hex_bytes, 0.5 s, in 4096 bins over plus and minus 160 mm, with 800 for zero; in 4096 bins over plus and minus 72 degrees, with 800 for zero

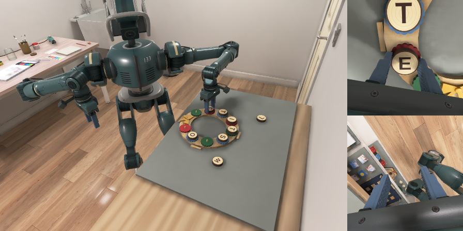R -399 604 755, 0 100 0, -71 0 70, 54. L 145 712 956, 2 100 -1, -67 0 -74, 45. Base. Camera 760, -4 62 79, 100 7 0

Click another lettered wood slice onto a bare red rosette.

8008008008008008008288037F877E800800800AF8800800800
